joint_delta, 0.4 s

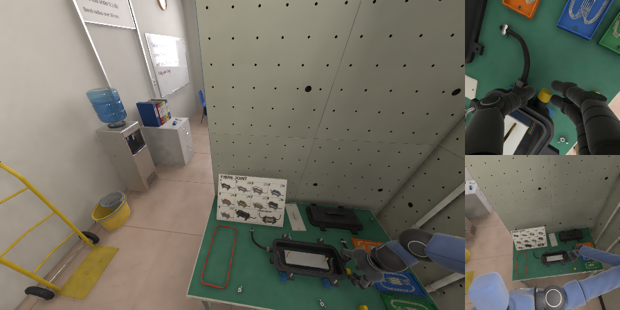R joints 82 79 -121 124 -46 -28 -80, 501 -482 85, 21 2 -98, -89 -40 -20, 29, tips 0 -26 176, 15 25 178, -15 26 178. Torso joints 891. Base. Camera 141 2 925, 81 12 -57, 14 -99 -1

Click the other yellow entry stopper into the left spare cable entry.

R516518514505467517511504t500496501i500500500m500500500 B500500500
